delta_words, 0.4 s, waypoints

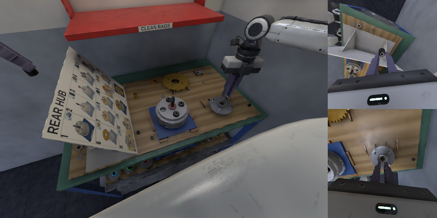R 291 391 395, 0 99 -10, 100 0 1, 13. L -406 196 322, 20 95 24, -76 -1 65, 24. Base. Head -24 52. Camera 500, 0 79 62, 100 0 0

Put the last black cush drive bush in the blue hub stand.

R right 0 tipaway 0 L right 82 up 46 near 2 tipaway 0 close 24 B500500500 E500500
